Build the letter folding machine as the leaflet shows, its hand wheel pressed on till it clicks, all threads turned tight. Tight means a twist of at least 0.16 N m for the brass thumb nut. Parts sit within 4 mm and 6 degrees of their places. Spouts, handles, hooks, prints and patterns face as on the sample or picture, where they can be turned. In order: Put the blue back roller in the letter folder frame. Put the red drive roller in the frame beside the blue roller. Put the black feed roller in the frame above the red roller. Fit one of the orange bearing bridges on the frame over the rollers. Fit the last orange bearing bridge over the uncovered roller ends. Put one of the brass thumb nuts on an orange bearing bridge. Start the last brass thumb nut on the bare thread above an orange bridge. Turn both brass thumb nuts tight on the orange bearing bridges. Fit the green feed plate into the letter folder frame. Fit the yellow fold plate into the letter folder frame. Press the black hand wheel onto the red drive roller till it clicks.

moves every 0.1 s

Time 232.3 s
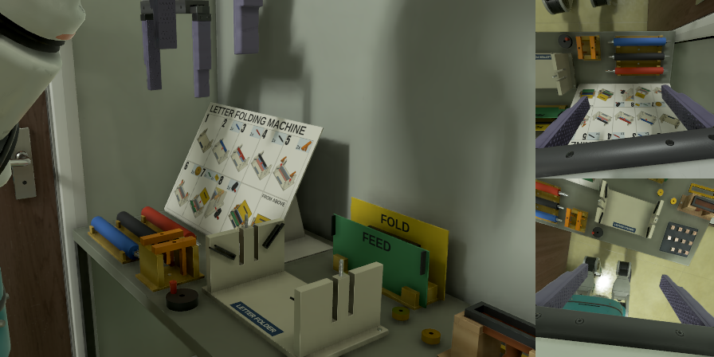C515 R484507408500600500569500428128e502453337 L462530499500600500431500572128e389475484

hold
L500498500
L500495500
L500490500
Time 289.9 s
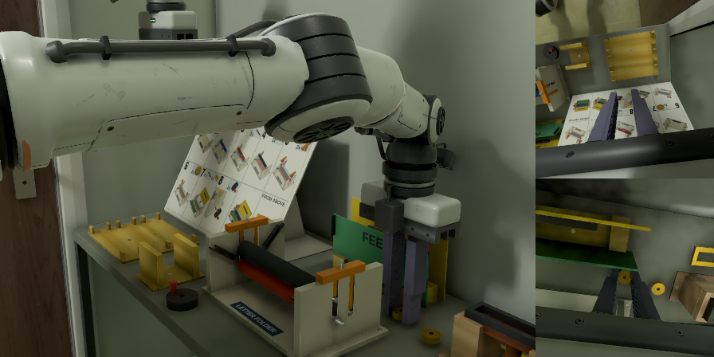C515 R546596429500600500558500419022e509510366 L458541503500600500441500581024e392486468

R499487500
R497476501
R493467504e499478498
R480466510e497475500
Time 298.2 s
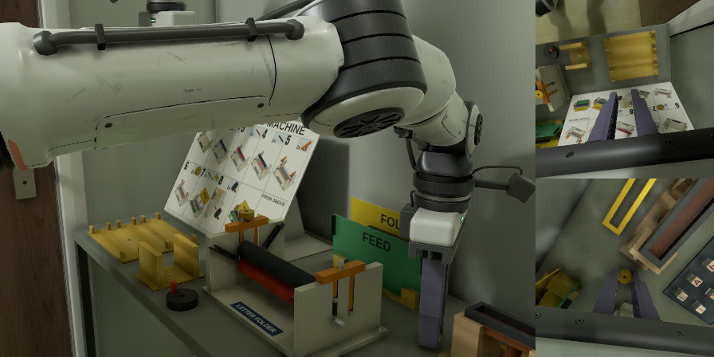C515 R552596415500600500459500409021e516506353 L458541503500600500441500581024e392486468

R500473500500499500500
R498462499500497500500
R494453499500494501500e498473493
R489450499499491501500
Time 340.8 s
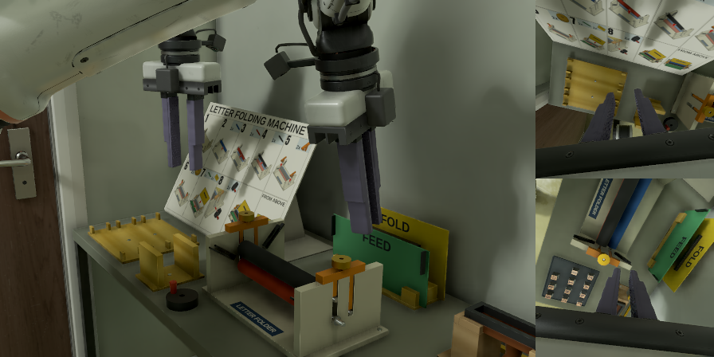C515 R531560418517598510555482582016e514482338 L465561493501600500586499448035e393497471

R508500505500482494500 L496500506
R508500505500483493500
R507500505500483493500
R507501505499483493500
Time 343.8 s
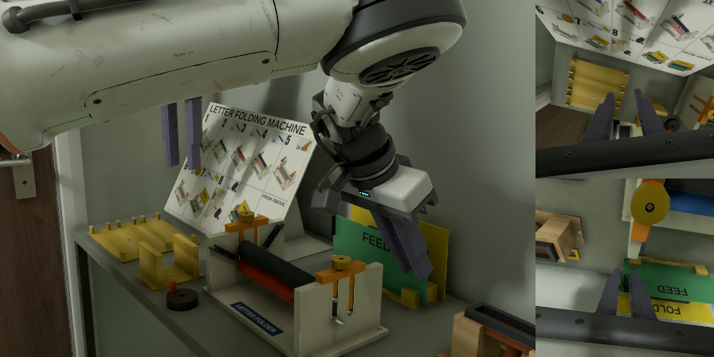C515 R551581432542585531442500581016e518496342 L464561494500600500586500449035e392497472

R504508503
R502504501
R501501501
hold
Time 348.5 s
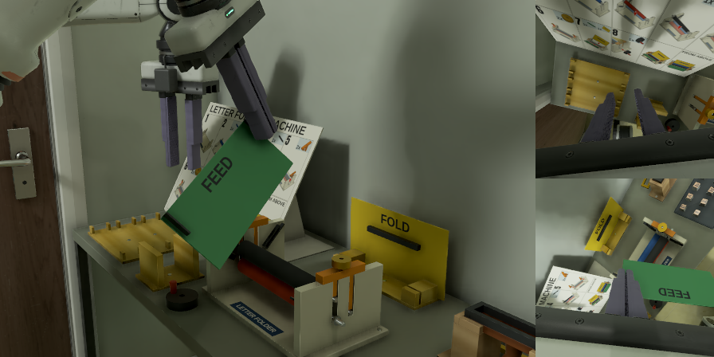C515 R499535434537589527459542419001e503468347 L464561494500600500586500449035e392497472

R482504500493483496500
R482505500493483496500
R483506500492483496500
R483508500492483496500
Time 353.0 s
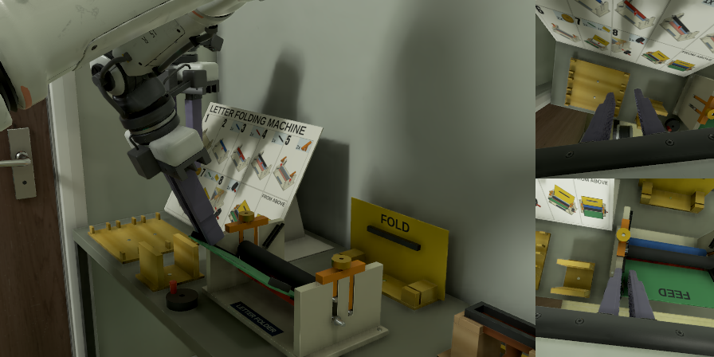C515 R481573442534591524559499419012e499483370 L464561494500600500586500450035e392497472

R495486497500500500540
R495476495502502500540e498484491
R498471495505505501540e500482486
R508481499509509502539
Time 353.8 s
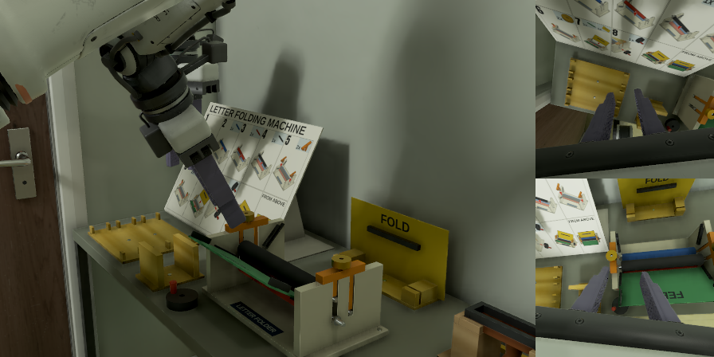C515 R488564443537586536539521410055e504479361 L464561494501600500586500449035e392497472

R524503506513513502500
R524503506514513503500
R525503506514513503500
R525503507513513502500
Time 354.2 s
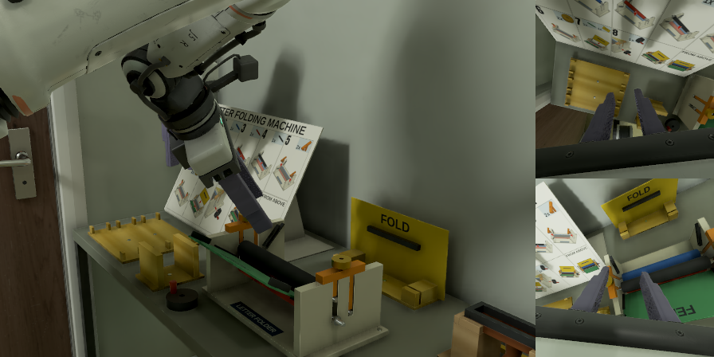C515 R498565445541580545522539410055e508483356 L464561494501600500586500450035e392497472

R524503507513513502500
R524503506514513502500
R525503505514513502500
R525503505513513503500e505511497
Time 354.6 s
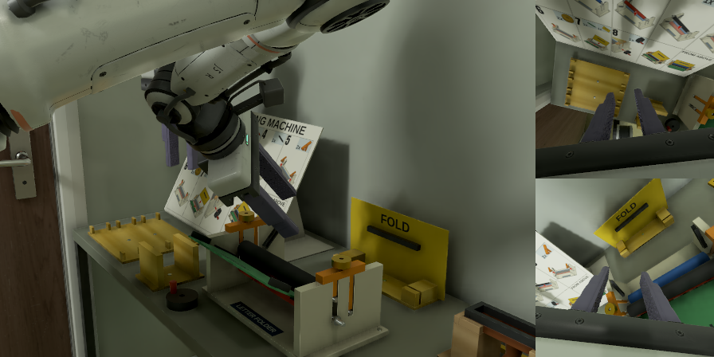C515 R510566448549570552501559419055e512490354 L464561494501600500586500450035e392497472

R525502505513513503500e505512497
R524502505513513502500e505515498
R525503505514514502500e505518499
R525503505514514502500e504517500
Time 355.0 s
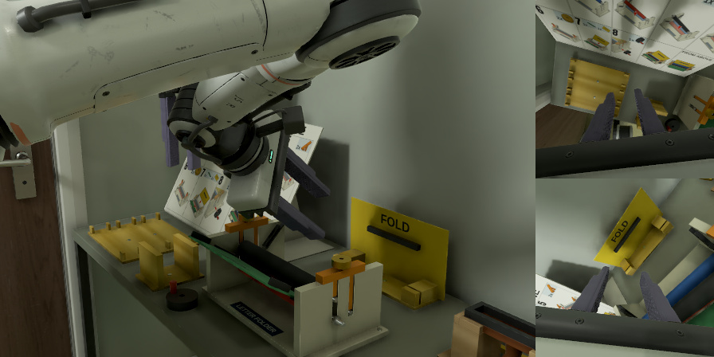C515 R521568451557562554483574435055e514496353 L464561494501600500586500450035e392497472

R525503505513513503500
R524502505513513503500
R524502504514513502500
R522503504513512502500
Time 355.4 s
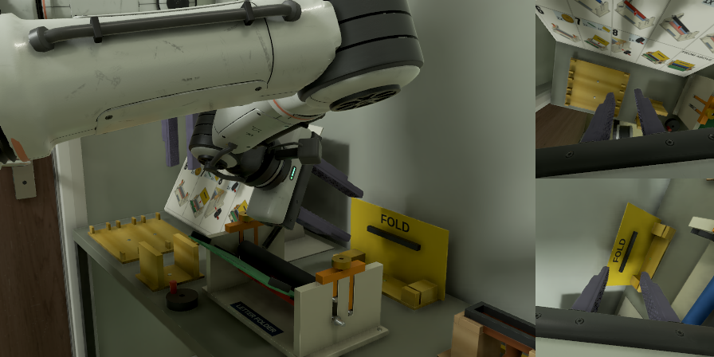C515 R532569453566553554468584456055e515503353 L464561494501600500586500450035e392497472

R521503503511510502500
R515501503508507501500
R509501501505505500500
R503501501
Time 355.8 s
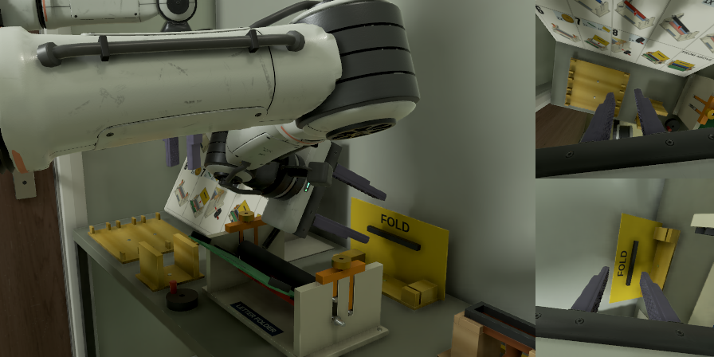C515 R539570454571548552462588471055e515508354 L464561494501600500586500450035e392497472

hold
R500499500500500500500
hold
hold
hold
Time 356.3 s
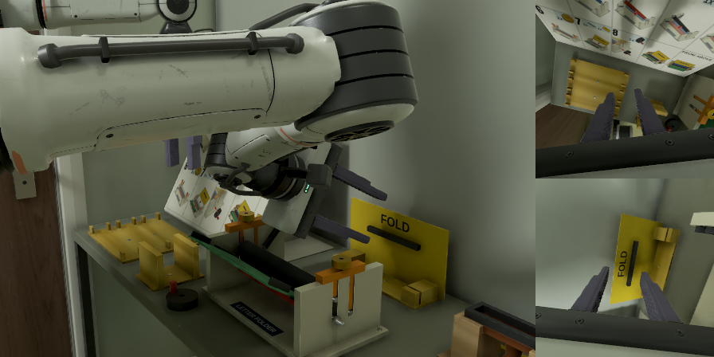C515 R539570454571548552462588472055e515508354 L464561494501600500586500450035e392497472

R503502502
R508505505
R513509509500501501500
R517511513
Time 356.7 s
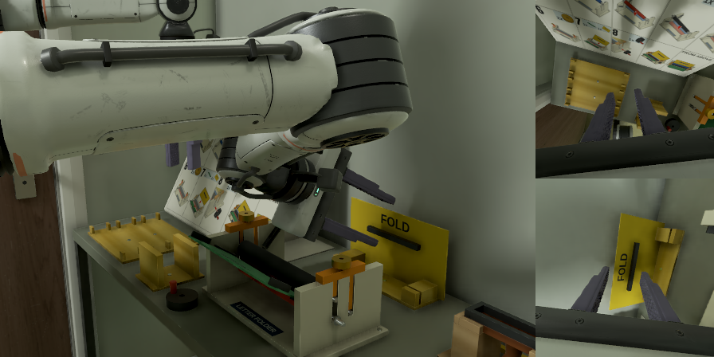C515 R543572457572548551461588472055e515509356 L464561494500600500586500449035e392497472

R517512513
R515511511
R511508508
R508504506
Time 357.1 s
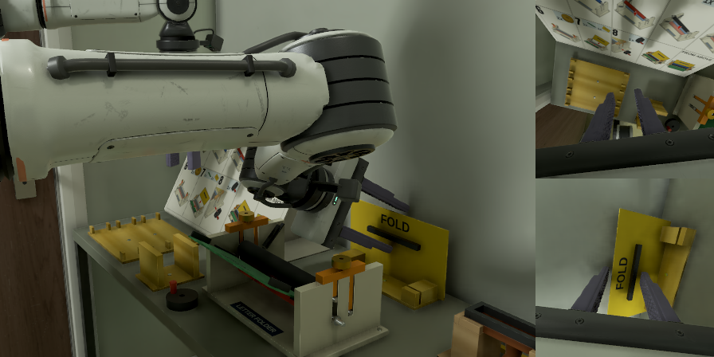C515 R549576461571548551461588472055e513513359 L464561494500600500586500449035e392497472

R504502503
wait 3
R500500500500500500477
hold
hold
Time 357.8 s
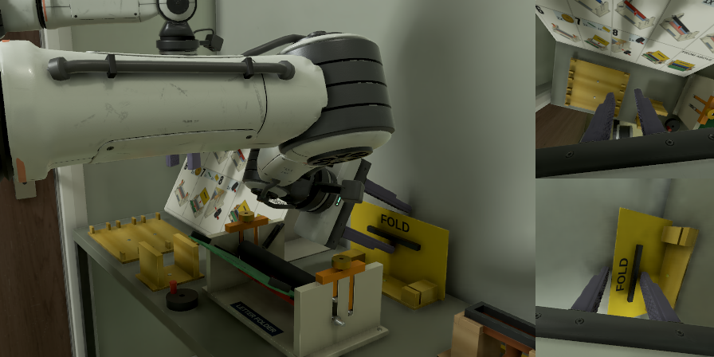C515 R550577462571548551461588472055e513514360 L464561494501600500586500450035e392497472

hold
hold
hold
hold
hold
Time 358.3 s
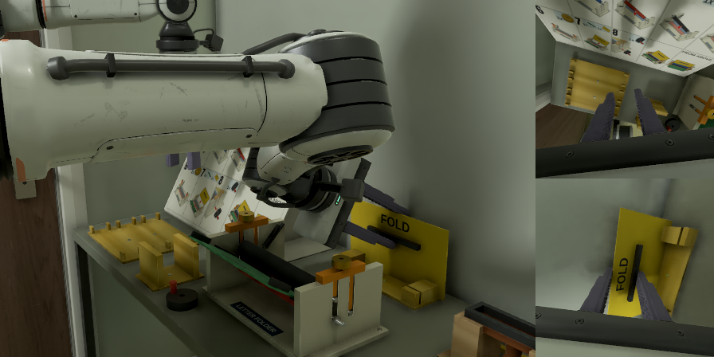C515 R550577462571549551460587472041e513513360 L464561494501600500586500450035e392497472

R501498500e500495502
R501492500e500492500
R500480500
R499467500
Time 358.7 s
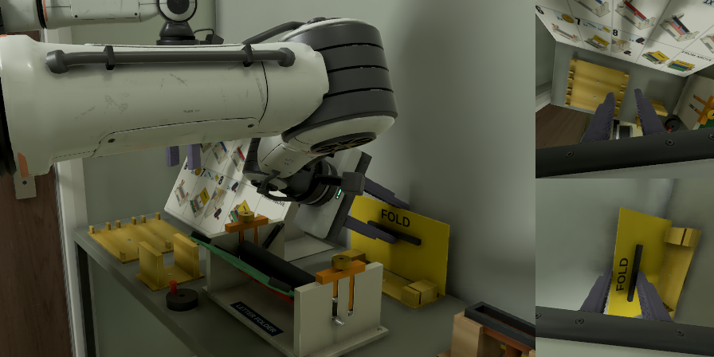C515 R550573462571549551460587472041e513510359 L464561494500600500586500450035e392497472

R491463498499500501500
R477465494498500503500
R474474493495500506500
R483486494492500510500
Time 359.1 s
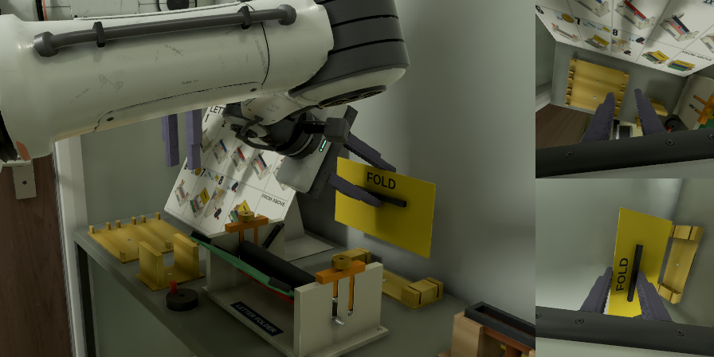C515 R542559460569554549456584469041e513501357 L464561494501600500586500450035e392497472

R491494496490500514500
R495496496490500515500
R495495496490500514500
R494496496489500514500
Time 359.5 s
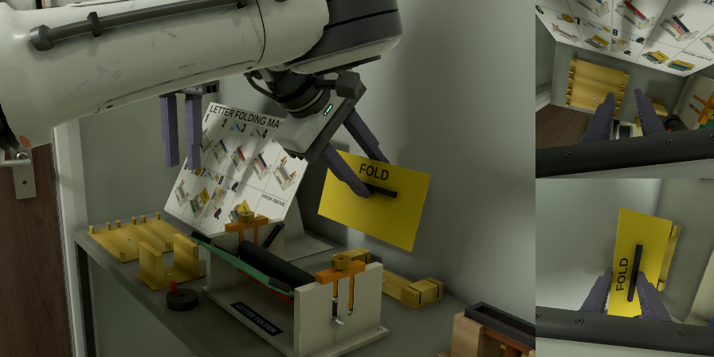C515 R539556458555574539440567457041e512496357 L464561494500600500586500449035e392497472

R494495497490500514500
R494495496490500514500
R494495495490500514500 L500500500
R494495496490500514500
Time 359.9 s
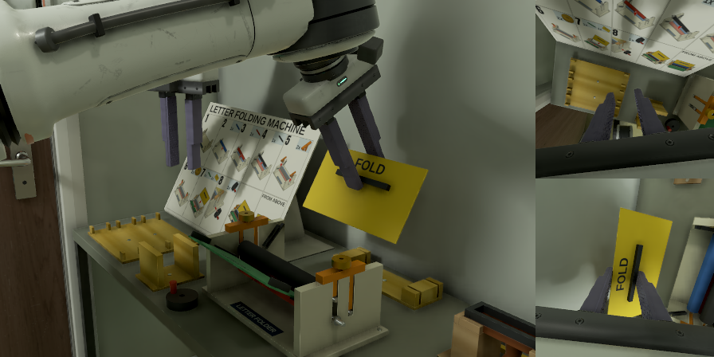C515 R536554456536589526427545448041e509495363 L464561494500600500586500450035e392497472

R493500495491500513500
R491509494492500510500
R493514494495500506500
R495514496
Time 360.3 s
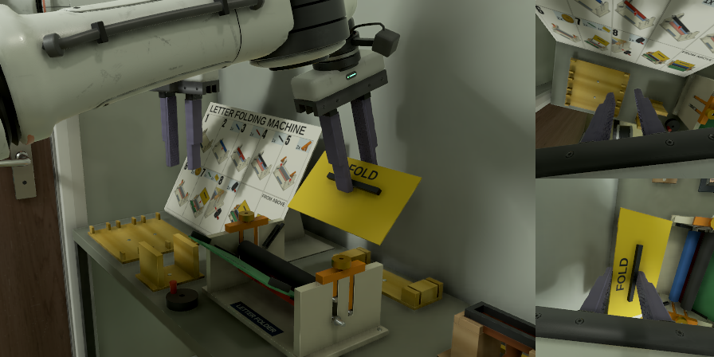C515 R533557454522596515422527444041e505497369 L464561495500600500586500450035e392497472

R497510497
R499505499
R500501500499500501500
hold
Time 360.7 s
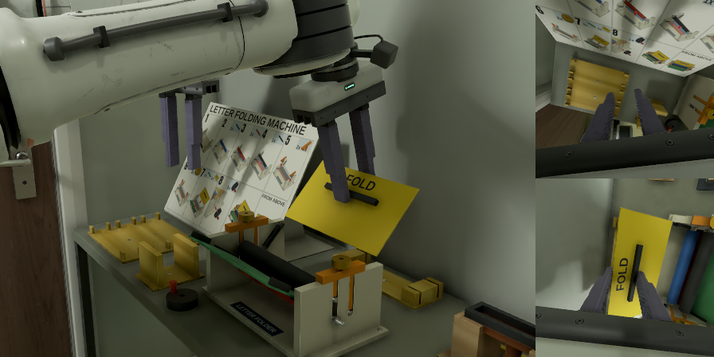C515 R532560453521597515422526444041e506498369 L464561494500600500586500450035e392497472

R500500500500500500500
R499501499
R497504498
R496506497
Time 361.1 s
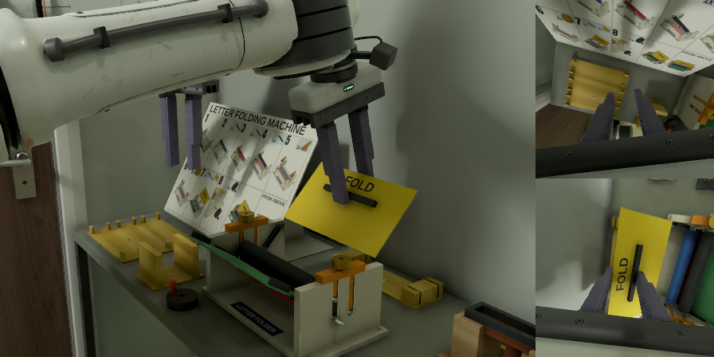C515 R532561453521597515422526443041e506499368 L464561494500600500586500450035e392497472

R497507498
R496508497
R493510495
R491512493
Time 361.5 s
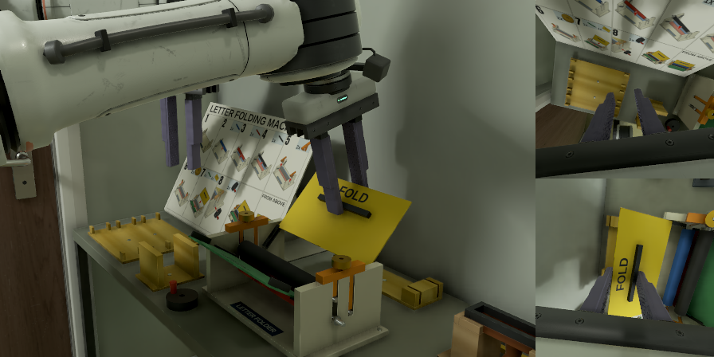C515 R529564451521597515422526444041e508500366 L464561494501600500586500450035e392497472

R489514492
R489513492
R492510494
R496506497
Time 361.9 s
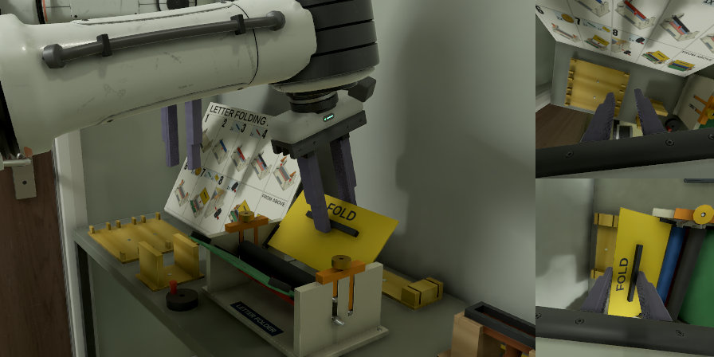C515 R525570448521597515422526444041e510501363 L464561494501600500586500450035e392497472

R498502499
R499501500
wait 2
R499501500500500501511
hold
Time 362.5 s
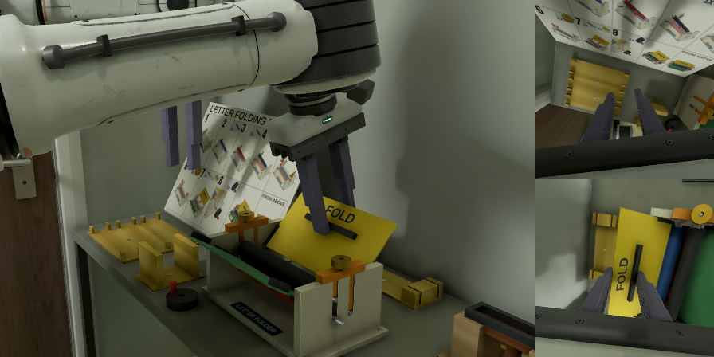C515 R525570448521597515421525444041e510501363 L464561494501600500586500450035e392497472

hold
hold
hold
hold
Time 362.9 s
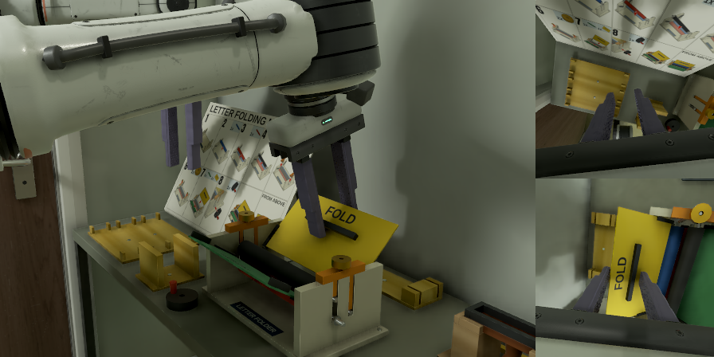C515 R524570448520597515421525443052e510502363 L464561494500600500586500450035e392497472

hold
hold
R499493499e499492500
R497485497500499499471e500488497
R490474494500497499500
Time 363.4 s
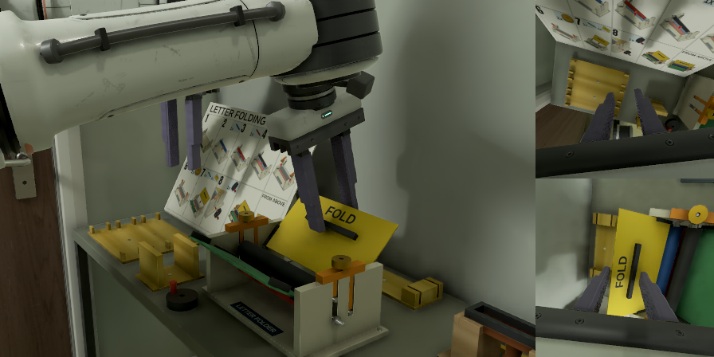C515 R524567447521597515422526443052e510499362 L464561494500600500586500450035e392497472

R484468490500494499500
R477475485500489498500
R472487483499483498500
R472494483499481497500
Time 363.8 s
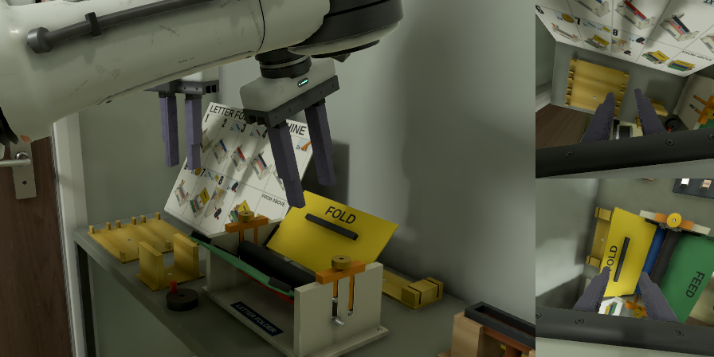C515 R514557441521596519433528431052e513493355 L464561494501600500586500450035e392497472

R472496484499481497500
R473497485499481497500
R474497486499481497500
R475497487499482497500
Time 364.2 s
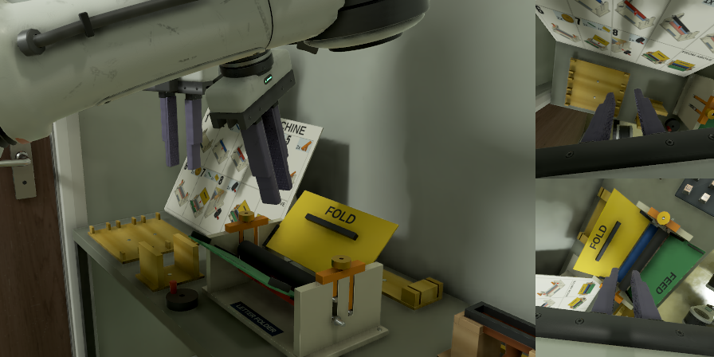C515 R502555435520595524458531415023e515492348 L464561494501600500586500450035e392497472

R476497488499482496500
R477498490499481496500
R478498490500481496500
R479498491500482495500e500495494
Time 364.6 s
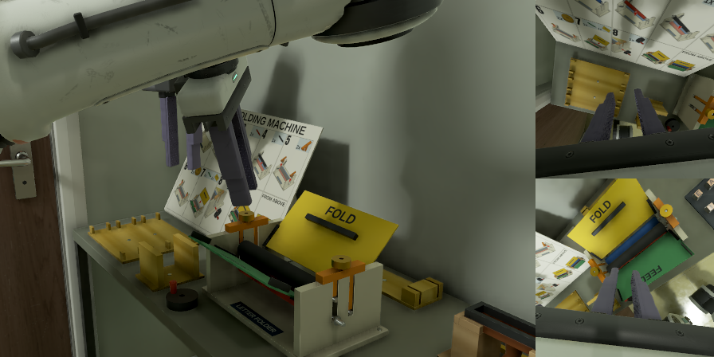C515 R492554430519594529486532406023e516491344 L464561494501600500586500450035e392497472

R479498492500482495500e499494496
R480499493499481495500
R482500494499482495500
R483501495500482494500
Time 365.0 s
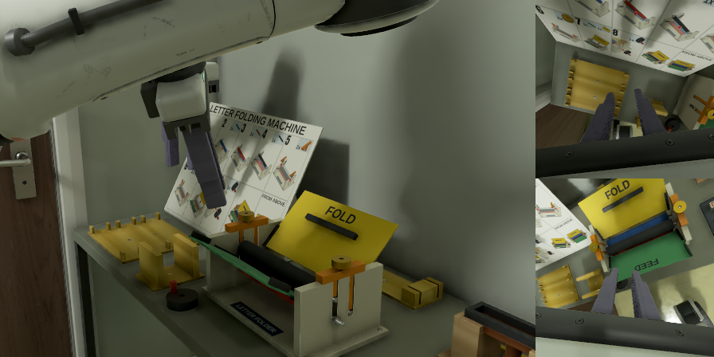C515 R483553426518592534515532406023e516489343 L464561494500600500586500450035e392497472

R483501496500482494500
R484501498500482494500
R485502499500482493500
R486504500500482493500
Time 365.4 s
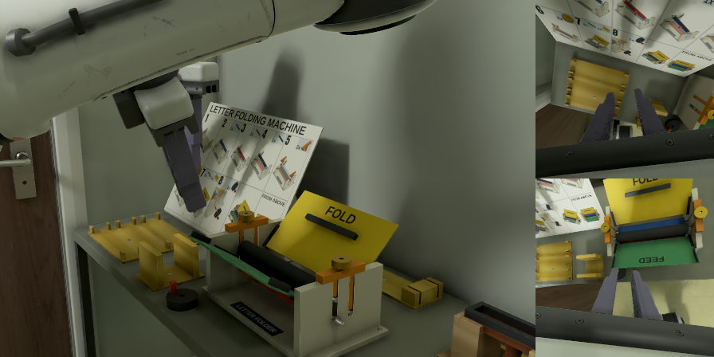C515 R476554425517590540543529415023e515489343 L464561494500600500586500450035e392497472

R487505500500482493500
R489506501500482493500
R489507502501483493500e499499502
R489510503501483493500
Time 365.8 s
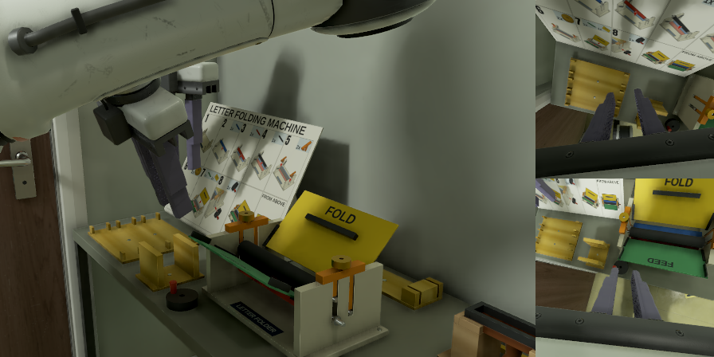C515 R471557426516588545568523430023e515489344 L464561494500600500586500450035e392497472

R490512504501483492500
R491516505500483492500
R492520506500483492500
R494524508501483491500
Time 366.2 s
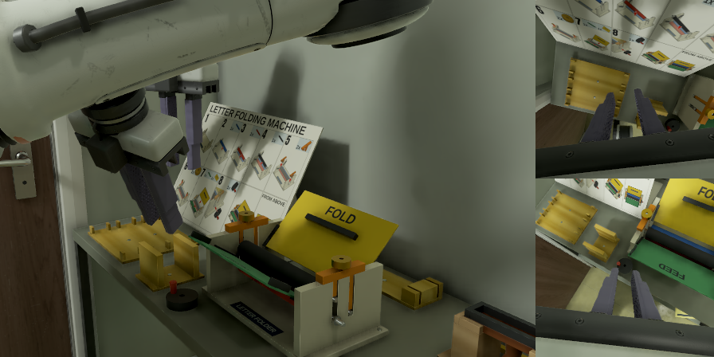C515 R467564428514586549586514451023e515492348 L464561494501600500586500450035e392497472

R495528509501483491500
R496529509501484492500
R497527508501486493500
R498519505501490495500
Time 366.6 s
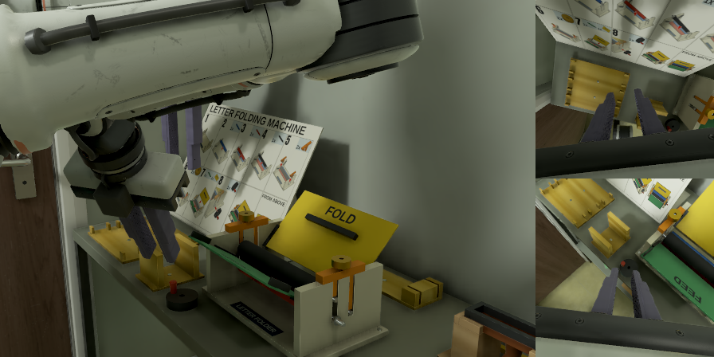C515 R465576432512584553596503473023e515498353 L464561494500600500586500449035e392497472

R498511503501494497500
R499505502500497498500
R500502501500499499500
hold
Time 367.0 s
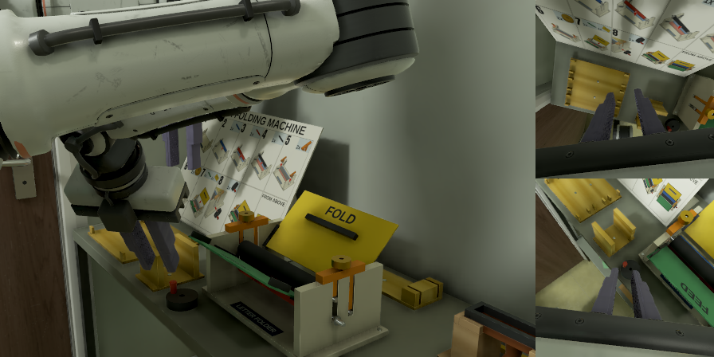C515 R465579433512583555598500479023e514500354 L464561494501600500586500449035e392497472

R500500499
hold
hold
R500504502
R501509505500499500500
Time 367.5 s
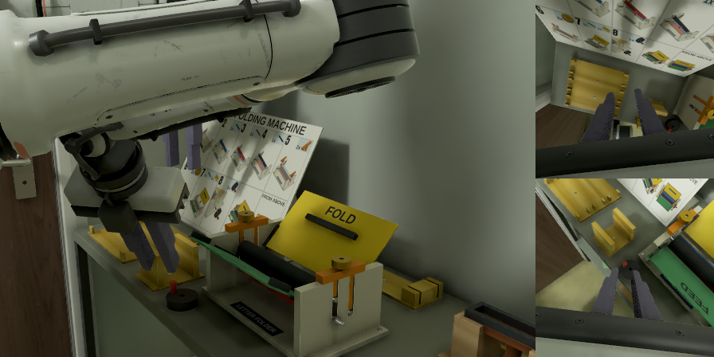C515 R465580433512583555598500479023e514500354 L464561494501600500586500450035e392497472

R503517510500498500500
R504522515500498500500
R503523515
R502520513
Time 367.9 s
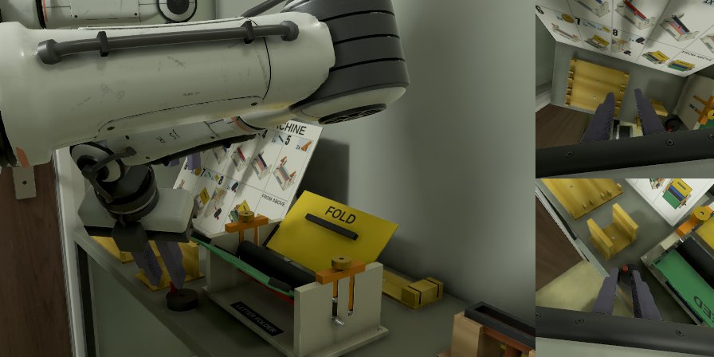C515 R466588438511583555598500481023e514506357 L464561494500600500586500450035e392497472

R502514510
R501510506e498503505
hold
hold
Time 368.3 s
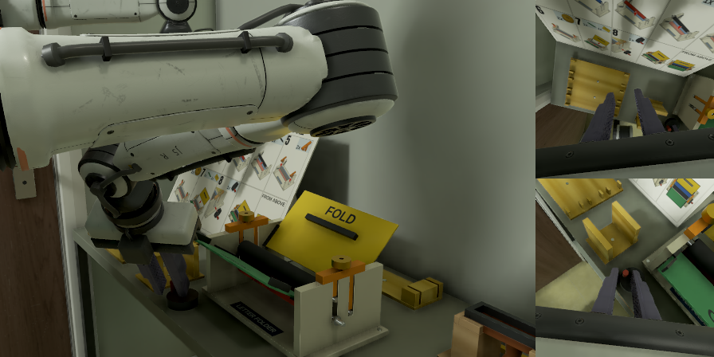C515 R466592442511583555598500481023e513508360 L464561494501600500586500450035e392497472

hold
R500502500500500501477
hold
hold
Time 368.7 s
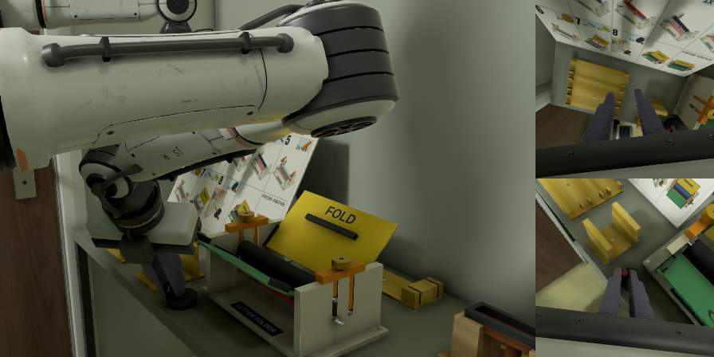C515 R466592442510582556598500482010e513508359 L464561494501600500586500449035e392497472

R501503499499500500500
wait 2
R500499499
R500493499
R495481499
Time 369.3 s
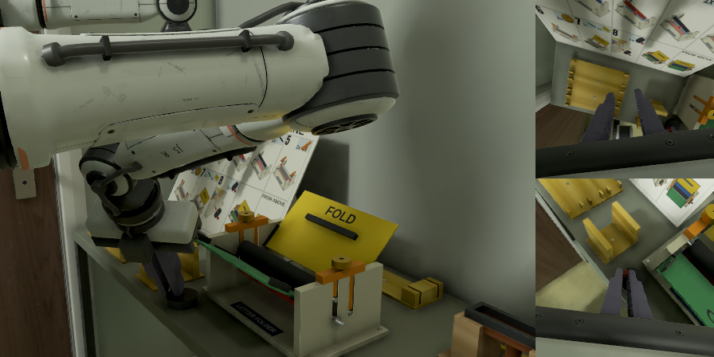C515 R466591442510583555598500482009e513507359 L464561494500600500586500450035e392497472

R487469497
R482460494500501501500
R483453493500502502500
R490449492501503504500
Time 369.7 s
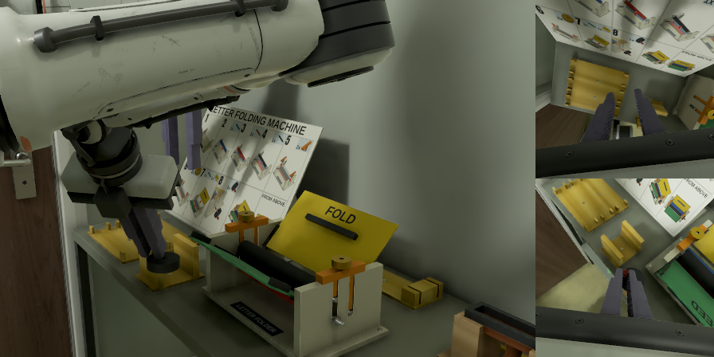C515 R461577440510583555598501481009e511497359 L464561495500600500586500450035e392497472

R498448491502505506500
R506452489502508508500
R510459487501510511500
R513470486501511513500e510494464
